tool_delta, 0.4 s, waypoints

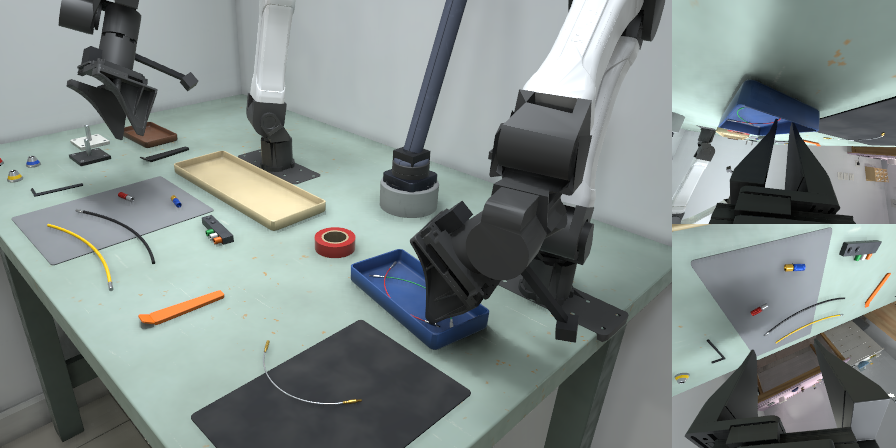R -349 317 942, -12 82 -55, 71 -32 -63, 75. L 123 413 560, -57 73 37, -54 0 -84, 17. Camera 1241, 0 47 89, 100 0 0

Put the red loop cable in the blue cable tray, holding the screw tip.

L461512458495500504524
